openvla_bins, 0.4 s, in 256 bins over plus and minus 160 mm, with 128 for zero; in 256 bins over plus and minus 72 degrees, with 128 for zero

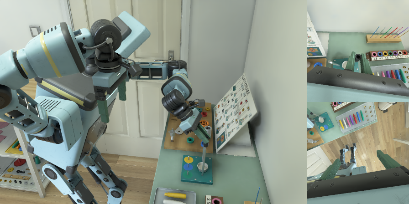R -113 13 745, 2 85 52, -30 50 -81, 110. L 216 149 1050, 66 75 11, -42 48 -77, 17. Base. Camera 904, -2 -85 -52

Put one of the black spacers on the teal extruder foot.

128 128 128 128 128 128 255 129 151 142 128 128 128 0 128 128 128
